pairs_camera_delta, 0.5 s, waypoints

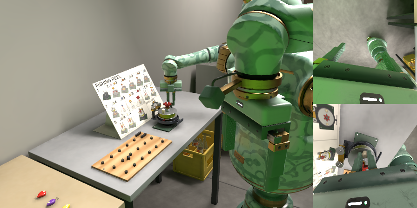R 78 -5 1476, 3 93 38, 100 -1 -6, 15. L 152 95 464, 4 92 38, -29 -35 89, 110. Base. Camera 670, -4 -92 -38

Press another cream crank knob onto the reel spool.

R: position x=+1 y=+7 z=+2 grip=+15 | L: position x=+0 y=+0 z=+0 | base forward=+0 left=+0 turn_left=+0.0
